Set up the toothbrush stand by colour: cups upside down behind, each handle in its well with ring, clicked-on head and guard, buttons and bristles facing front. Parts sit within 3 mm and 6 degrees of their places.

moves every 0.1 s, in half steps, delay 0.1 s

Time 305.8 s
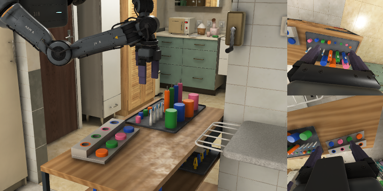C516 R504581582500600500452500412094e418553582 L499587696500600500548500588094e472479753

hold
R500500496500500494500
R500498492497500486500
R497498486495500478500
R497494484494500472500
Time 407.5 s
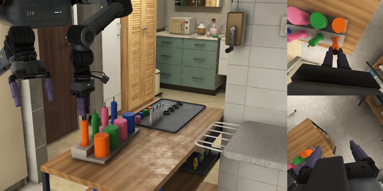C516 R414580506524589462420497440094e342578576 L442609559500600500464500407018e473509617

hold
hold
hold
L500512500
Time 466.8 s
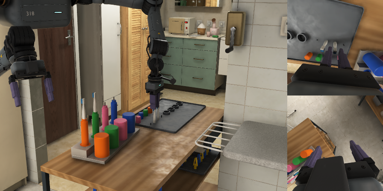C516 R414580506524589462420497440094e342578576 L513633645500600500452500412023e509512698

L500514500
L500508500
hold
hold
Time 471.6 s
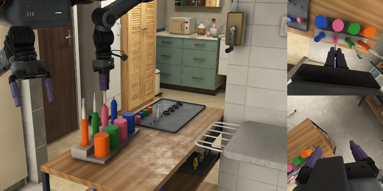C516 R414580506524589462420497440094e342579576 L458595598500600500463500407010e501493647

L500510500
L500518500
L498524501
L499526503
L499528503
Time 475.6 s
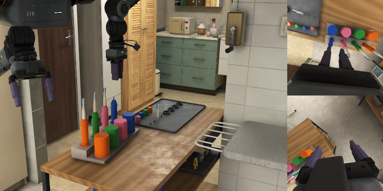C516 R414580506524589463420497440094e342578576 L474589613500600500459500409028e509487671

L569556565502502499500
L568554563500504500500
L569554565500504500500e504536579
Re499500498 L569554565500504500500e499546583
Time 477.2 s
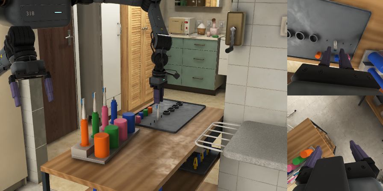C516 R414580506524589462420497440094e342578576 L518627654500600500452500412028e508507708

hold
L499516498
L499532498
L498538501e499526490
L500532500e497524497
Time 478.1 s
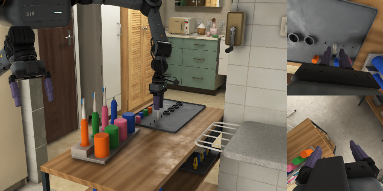C516 R414580506524589462420497440094e342578576 L518635654500600500452500412028e508512705

hold
L499500498500500500472
hold
L500500500
hold
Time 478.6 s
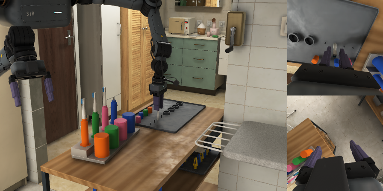C516 R414580506524589462420497440094e342578576 L518636654500600500452500412017e508512705

hold
hold
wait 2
L500474500
L497446497
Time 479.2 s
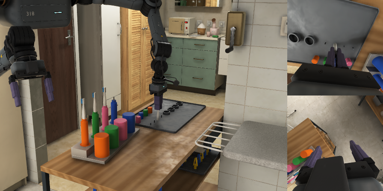C516 R414580506524589462420497440094e342578576 L518636654500600500452500412010e508512705

L478430486
L458426470500498500500
L441432457500496500500
L433438451501494502500
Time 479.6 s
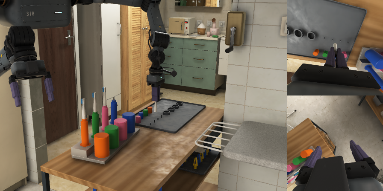C516 R414580506524589463420497440094e342578576 L511620649500600500453500412010e508506709

L428444451e510484467
L428444451500496500500e510480456
L428446451500494500500
L428446449500494500500
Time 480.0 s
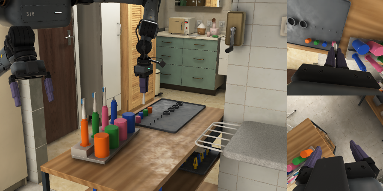C516 R414580506524589462420497440094e342578576 L495607639500600500457500410010e510502700

L426448449503496501500
L425448447501496502500e506480424
Re503502501 L427448447500494500500e503460415
L428450451500494500500e497446410
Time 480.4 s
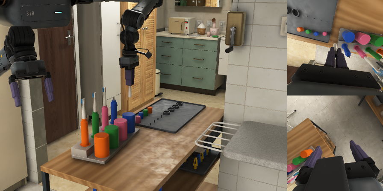C516 R414580506524589462420497440094e342578576 L479595627500600500460500408010e511497684

L440462459501496502500e489450419
L454476469501496502500e491472444
L469486479e494488464
L480494486
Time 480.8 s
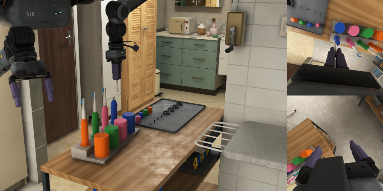C516 R414580506524589462420497440094e342579576 L468588620500600500463500407010e509490672

L491502492
hold
hold
hold
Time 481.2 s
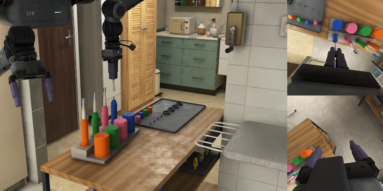C516 R414580506524589462420497440094e342578576 L466588617500600500463500407010e509490669

L500512500
L501526502
L501528502
L500524500
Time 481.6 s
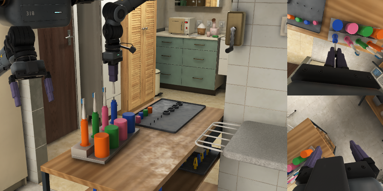C516 R414580506524589462420497440094e342578576 L466591618500600500463500407010e509492668

L499520498
L500516500
hold
L500502500
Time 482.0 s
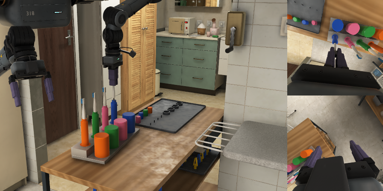C516 R414580506524589462420497440094e342578576 L466595618500600500463500407010e509495668

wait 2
L500510500
L500520500
L499524503
L499526503
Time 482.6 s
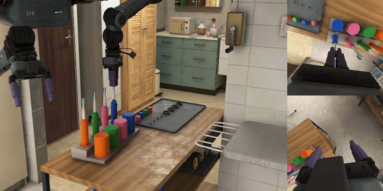C516 R414580506524589462420497440094e342578576 L466596617500600500463500407010e509496667

L499530503
L497532503
L497528503
L497522503
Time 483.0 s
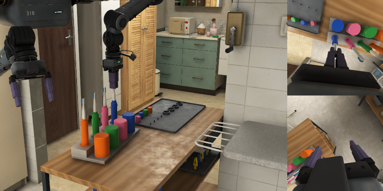C516 R414580506524589462420497440094e342578576 L466598617500600500463500407010e509497667

L497514503
L497502503
L499492503
L500484500
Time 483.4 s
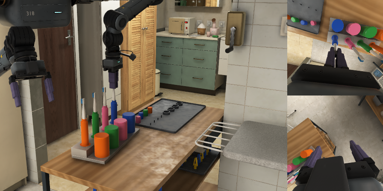C516 R414580506524589463420497440094e342578576 L466598618500600500463500407010e509497667

L500484500
hold
hold
hold
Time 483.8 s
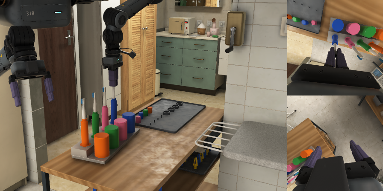C516 R414580506524589462420497440094e342578576 L466596618500600500463500407010e509496668

L500506500
L500512500
L500512500
L500510500
hold
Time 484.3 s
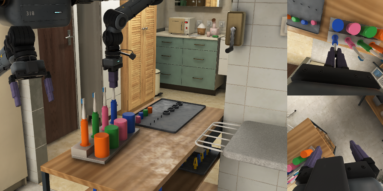C516 R414580506524589462420497440094e342578576 L466598618500600500463500407010e509497667

hold
L500502500500500500528
hold
hold
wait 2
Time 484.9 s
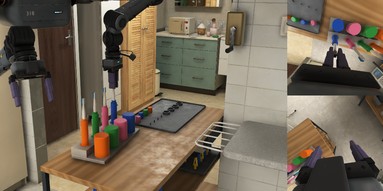C516 R414580506524589462420497440094e342578576 L466598618500600500463500407022e509497667

hold
L500494500
Re500502500 L500470500e501476502
L503444501500502500500e501456508
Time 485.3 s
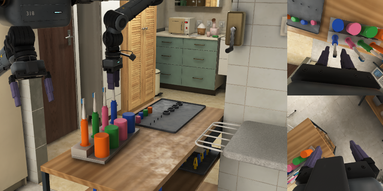C516 R414580506524589462420497440094e342578576 L465597618500600500463500407038e509495668

L508424512500504500500
L517422526500504500500e504444547
L531472548e505472564
L544530567500504500500e510510585
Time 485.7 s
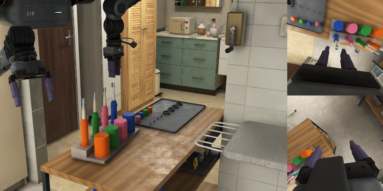C516 R414580506524589463420497440094e342578576 L468582621500600499461499408038e510485677

L549562574
L550568574500504500500
L549570574502504499500
L548568572
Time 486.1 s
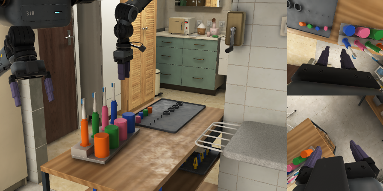C516 R414580506524589463420497440094e342578576 L479595638500600500458500409038e510494697

L547568570500502500500
L548568572500504500500e477544588
L548568572500504500500e473542583
L548568572500504500500
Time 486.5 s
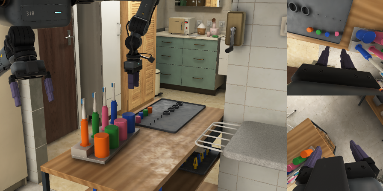C516 R414580506524589463420497440094e342578576 L490610654499600500456500410038e506503715

L549566570499504498500
L550568572499504498500
L548568572
L547566569500504500500
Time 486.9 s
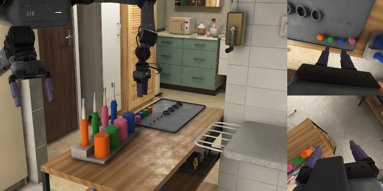C516 R414580506524589463420497440094e342578576 L500626669500600500454500411038e501506725

L537556553e487520519
L525544536
L513532521
L509522508
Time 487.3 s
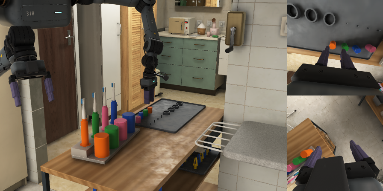C516 R414580506524589463420497440094e342578576 L507637680500600501452500412038e500510726

L503512503
hold
hold
hold
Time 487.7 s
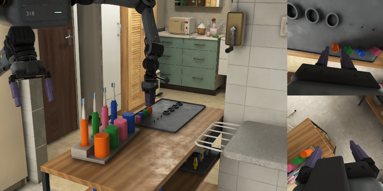C516 R414580506524589462420497440094e342578576 L508639681500600500452500412038e500510726

L497520499
L497538499
L497536499
L500522500
